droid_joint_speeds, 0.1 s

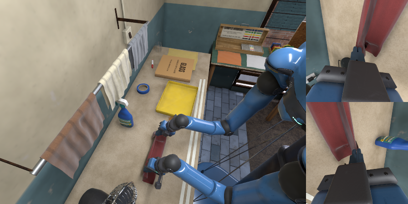R joints -22 8 111 -13 -87 -69, 564 -74 943, 57 -2 -82, 82 -3 57, 2. L joints -8 6 115 -3 -86 -85, 571 159 943, 57 -2 -82, -82 3 -57, 2. Torso joints 691. Base. Camera 449 448 1845, 18 -64 -75, -97 -26 -1

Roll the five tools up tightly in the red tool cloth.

[-0.12, -0.31, 0.18, -0.17, 0.36, 0.12, 0.95, -0.01, -0.35, 0.23, 0.00, 0.43, 0.04, 0.96, 0.000, 0.000, 0.000, 0.00]
